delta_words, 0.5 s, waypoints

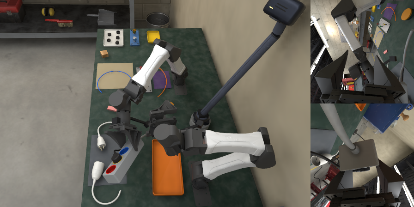R -51 886 459, 3 35 -94, 75 -62 -21, 62. L 83 749 560, -32 16 93, -9 98 -20, 75. Camera 1037, 4 79 62, 100 -6 0

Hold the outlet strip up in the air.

R left 14 up 62 away 58 tipnear 18 cw 5 tipright 27 close 10 L left 16 down 11 away 9 tipaway 1 tipright 1
